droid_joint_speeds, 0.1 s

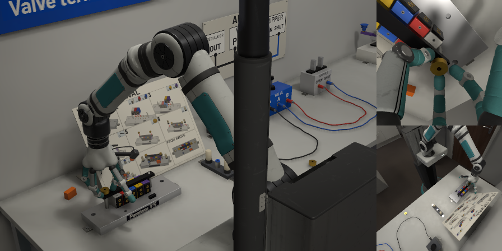R joints -7 34 97 0 49 -73, 618 68 92, -1 0 -100, 16 99 -1, 31, tips 0 -23 147, 111 -36 131, 14 19 147, -14 20 147, -112 -36 130. Torso joints 726. Base. Camera -527 703 935, 68 -57 -45, -66 -75 -3

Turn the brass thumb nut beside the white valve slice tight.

[0.02, -0.01, 0.01, 0.09, -0.03, -1.50, 0.82, 0.000, 0.031, 0.000, 0.000, 0.000, 0.000, -0.017, -0.027, 0.000, 0.005, -0.016, -0.008, 0.000, 0.000, 0.000, 0.000, 0.000, 0.000, 0.00]
